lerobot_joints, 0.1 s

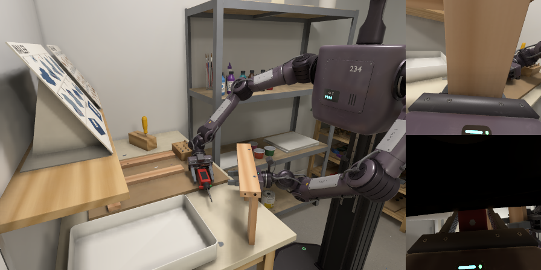R joints 58 53 -109 58 7 62 -126, 524 -269 35, 20 90 -39, -98 21 0, 66. L joints 37 2 -118 69 71 -26 -135, 451 -166 85, 87 -49 -2, -49 -87 0, 59. Torso joints 787. Base. Camera 861 525 574, -36 -86 -36, -92 39 -1
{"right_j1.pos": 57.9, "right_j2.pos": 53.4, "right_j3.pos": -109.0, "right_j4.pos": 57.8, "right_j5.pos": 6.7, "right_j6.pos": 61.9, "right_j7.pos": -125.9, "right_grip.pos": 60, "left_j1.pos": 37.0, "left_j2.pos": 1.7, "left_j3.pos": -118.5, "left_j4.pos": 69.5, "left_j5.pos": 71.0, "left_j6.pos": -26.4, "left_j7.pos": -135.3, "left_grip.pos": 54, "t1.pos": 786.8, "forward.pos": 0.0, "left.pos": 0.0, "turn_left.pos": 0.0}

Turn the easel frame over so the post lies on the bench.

{"right_j1.pos": 59.5, "right_j2.pos": 54.7, "right_j3.pos": -109.7, "right_j4.pos": 59.9, "right_j5.pos": 6.1, "right_j6.pos": 61.2, "right_j7.pos": -125.8, "right_grip.pos": 60, "left_j1.pos": 37.5, "left_j2.pos": 2.2, "left_j3.pos": -118.2, "left_j4.pos": 71.2, "left_j5.pos": 71.4, "left_j6.pos": -26.7, "left_j7.pos": -135.8, "left_grip.pos": 45, "t1.pos": 786.8, "forward.pos": 0.2, "left.pos": 0.0, "turn_left.pos": 0.0}
